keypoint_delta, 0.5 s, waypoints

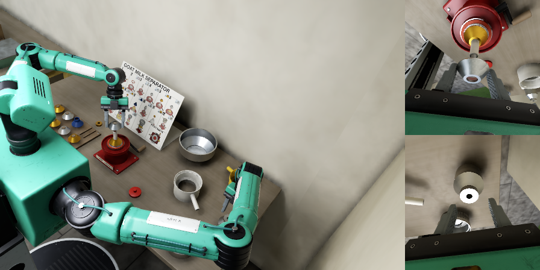R 274 1062 714, -16 96 -22, 80 0 -60, 58. L -240 966 1054, 5 90 -42, 99 0 13, 56. Base. Camera 1171, 10 67 73, 99 -15 0

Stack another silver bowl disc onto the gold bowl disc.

R501501500499499500499499500 L500537501495501499504501500 B500500500
